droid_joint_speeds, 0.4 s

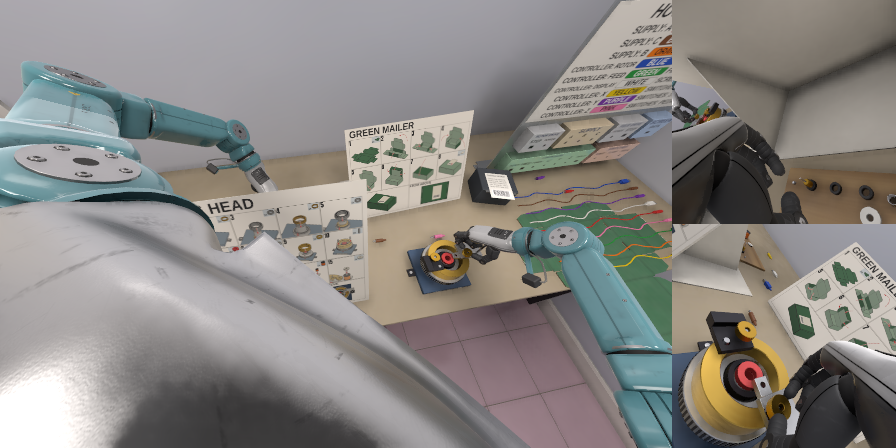R joints 50 16 -54 57 77 -61 -59, 520 -78 99, 0 0 -100, 19 98 0, 10, tips 18 30 106, 17 67 108, 6 43 74. L joints 53 81 -92 81 135 -60 -120, 282 460 106, 0 0 -100, 4 100 0, 11, tips 17 -28 107, 18 -66 107, 6 -44 74. Torso joints 432. Base. Head 39 58. Camera 86 43 674, 41 33 -85, 63 -78 0

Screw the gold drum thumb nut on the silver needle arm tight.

[-0.55, 0.06, 0.33, 0.90, -1.65, 0.15, 2.33, 0.93, 0.000, 0.003, -0.002, 0.000, -0.012, -0.003, 0.003, 0.000, -0.008, 0.00, 0.00, 0.00, 0.00, 0.00, -0.01, 0.00, 0.88, 0.000, 0.000, 0.000, 0.000, 0.000, 0.000, 0.000, 0.000, 0.000, -0.002, 0.000, 0.000, 0.000, 0.00, 0.00]
